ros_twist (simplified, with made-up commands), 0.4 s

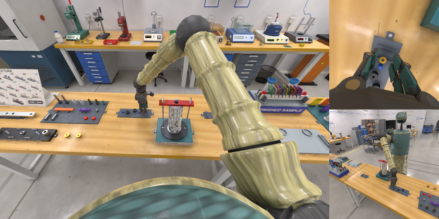R 848 -52 63, 0 0 -100, -96 29 0, 38. Base. Head -15 46. Camera 128 -21 782, 67 -18 -72, -26 -97 0

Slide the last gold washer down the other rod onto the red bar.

twist: {linear: {x: -0.001, y: 0.000, z: -0.049}, angular: {x: 0.00, y: 0.00, z: 0.00}}
gripper: {position: 0.034}
cmd_vel: {linear: {x: 0.000, y: 0.000}, angular: {z: 0.000}}
head: {pan: 0.00, tilt: 0.00}
